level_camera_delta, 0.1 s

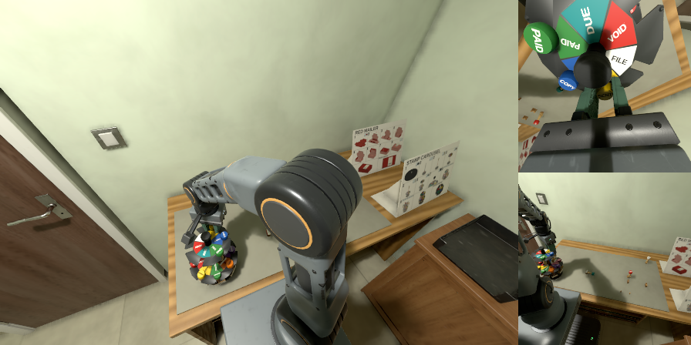R -156 535 331, -1 100 1, -99 -1 15, 24. Base. Camera 764, 0 66 75, 100 0 0

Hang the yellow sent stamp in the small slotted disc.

R501503499499502500514 B500500500
